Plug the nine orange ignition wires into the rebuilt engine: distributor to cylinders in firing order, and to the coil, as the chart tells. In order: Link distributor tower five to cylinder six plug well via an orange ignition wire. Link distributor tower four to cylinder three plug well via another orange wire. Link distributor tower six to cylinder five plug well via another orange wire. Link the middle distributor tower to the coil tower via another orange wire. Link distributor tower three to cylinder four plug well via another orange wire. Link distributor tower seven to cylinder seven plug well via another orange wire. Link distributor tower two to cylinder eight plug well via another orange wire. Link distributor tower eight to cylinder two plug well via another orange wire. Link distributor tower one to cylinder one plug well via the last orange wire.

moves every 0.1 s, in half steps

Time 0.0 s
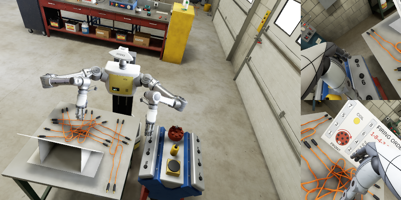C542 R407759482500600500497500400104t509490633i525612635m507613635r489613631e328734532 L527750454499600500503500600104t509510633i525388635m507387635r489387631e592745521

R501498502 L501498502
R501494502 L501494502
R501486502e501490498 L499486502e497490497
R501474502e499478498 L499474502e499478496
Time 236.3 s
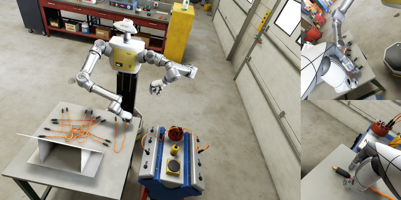C542 R487797505499599517600501500016t515528634i516573636m507547580r489543571e392727542 L535719514503600503599497490015t515471634i516427635m507454580r489456571e607696572

R498466459
R497466457
R497466457
R498468461
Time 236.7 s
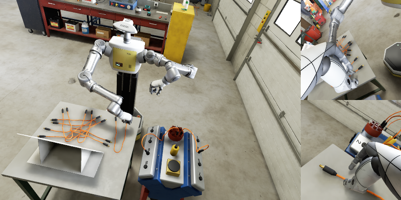C542 R487792497499598517600501500016t515528634i516573636m507547580r489543571e397724540 L535719514503600503599497490015t515471634i516427635m507454580r489456571e607696572

R497476472500502500500
R497482482
R498490492
hold
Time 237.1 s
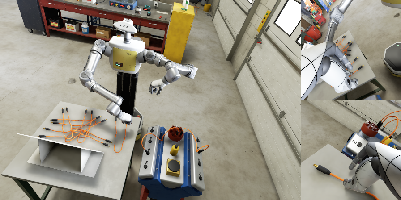C542 R487788492499598518600501500016t515528634i516573636m507547580r489543571e400722539 L535719514503600503599497490015t515471634i516427635m507454580r489456571e607695572

hold
hold
R497502511e500498500
R497506521e492500502
R499512537e483506505
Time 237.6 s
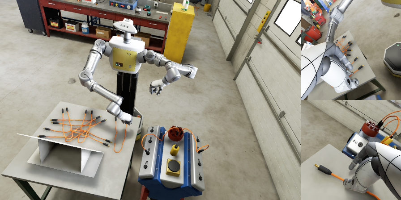C542 R487789493499598517600501500016t515528634i516573636m507547580r489543571e398722539 L535719514503600503599497490015t515471634i516427635m507454580r489456571e607695572

R501518551e477514506
R499522558e473516507
R500524556499498498500e475516508
R500528548
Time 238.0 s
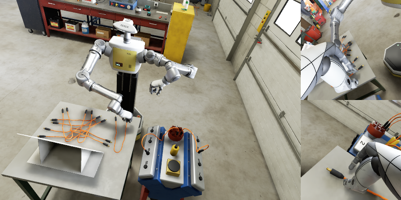C542 R487794504499599517600501500016t515528634i516573636m507547580r489543571e392724541 L535719514503600503599497490015t515471634i516427635m507454580r489456571e607695572

R499528535
R498526523
R499522513
R498516509
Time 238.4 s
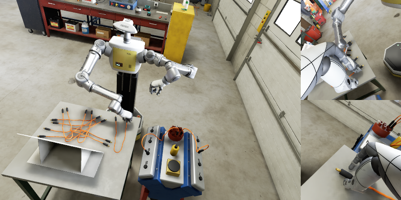C542 R487799509499599517600501500016t515528634i516573636m507547580r489543571e390727542 L535719514503600503599497490015t515471634i516427635m507454580r489456571e607696572

R499508504
R499502502
hold
hold
Rt500502501i500496500
